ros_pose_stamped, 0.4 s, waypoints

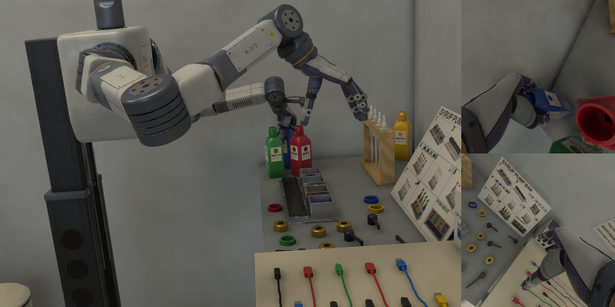R 560 -280 352, 0 0 -100, 98 17 0, 96, tips 15 -12 123, 21 106 124, 4 106 125, -13 107 122, -28 104 102. L 505 542 116, -15 9 -99, -49 -87 0, 55, tips 15 -12 124, 21 -81 125, 4 -81 125, -12 -82 122, -27 -82 111. Base. Camera 405 -1388 587, -6 96 -26, 100 3 -9
right_pose: {position: {x: 0.5604, y: -0.2796, z: 0.3517}, orientation: {x: -0.643, y: -0.766, z: -0.001, w: 0.001}}
right_gripper: {position: 0.0960}
right_thumb: {thumb_x: 0.0150, thumb_y: -0.0121, thumb_z: 0.1231}
right_index: {index_x: 0.0211, index_y: 0.1057, index_z: 0.1242}
right_middle: {middle_x: 0.0040, middle_y: 0.1064, middle_z: 0.1253}
right_ring: {ring_x: -0.0125, ring_y: 0.1068, ring_z: 0.1216}
right_little: {little_x: -0.0281, little_y: 0.1044, little_z: 0.1022}
left_pose: {position: {x: 0.5051, y: 0.5418, z: 0.1157}, orientation: {x: -0.964, y: 0.252, z: 0.083, w: 0.023}}
left_gripper: {position: 0.0545}
left_thumb: {thumb_x: 0.0154, thumb_y: -0.0118, thumb_z: 0.1244}
left_index: {index_x: 0.0210, index_y: -0.0812, index_z: 0.1254}
left_middle: {middle_x: 0.0042, middle_y: -0.0813, middle_z: 0.1254}
left_ring: {ring_x: -0.0124, ring_y: -0.0817, ring_z: 0.1215}
left_little: {little_x: -0.0266, little_y: -0.0823, little_z: 0.1110}
base: {forward: 0.0000, left: 0.0000, turn_left: 0.000}

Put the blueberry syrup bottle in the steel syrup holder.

right_pose: {position: {x: 0.5604, y: -0.2795, z: 0.3517}, orientation: {x: -0.643, y: -0.766, z: -0.001, w: 0.001}}
right_thumb: {thumb_x: 0.0149, thumb_y: -0.0120, thumb_z: 0.1231}
right_index: {index_x: 0.0211, index_y: 0.1056, index_z: 0.1242}
right_middle: {middle_x: 0.0039, middle_y: 0.1063, middle_z: 0.1253}
right_ring: {ring_x: -0.0126, ring_y: 0.1067, ring_z: 0.1216}
right_little: {little_x: -0.0281, little_y: 0.1043, little_z: 0.1022}
left_pose: {position: {x: 0.5052, y: 0.5409, z: 0.1155}, orientation: {x: -0.964, y: 0.252, z: 0.083, w: 0.023}}
left_gripper: {position: 0.0361}
left_thumb: {thumb_x: 0.0173, thumb_y: -0.0423, thumb_z: 0.1180}
left_index: {index_x: 0.0205, index_y: -0.0654, index_z: 0.1235}
left_middle: {middle_x: 0.0041, middle_y: -0.0730, middle_z: 0.1240}
left_ring: {ring_x: -0.0124, ring_y: -0.0769, ring_z: 0.1215}
left_little: {little_x: -0.0276, little_y: -0.0893, little_z: 0.1090}
base: {forward: 0.0000, left: 0.0001, turn_left: 0.000}
